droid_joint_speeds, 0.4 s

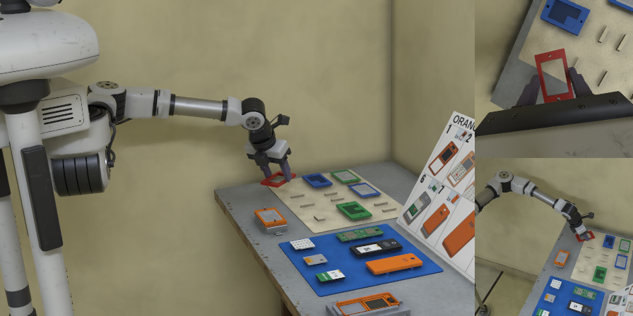R joints -64 97 102 93 107 62 -57, 853 210 67, 43 17 -89, 36 -93 -1, 55. Torso joints 637. Base. Camera -155 -1206 703, 50 81 -32, 83 -55 -7

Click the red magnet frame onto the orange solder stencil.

[-0.27, -0.10, -0.11, 0.16, -0.46, -0.28, 1.53, 0.61, 0.000, 0.000, 0.000, 0.000]
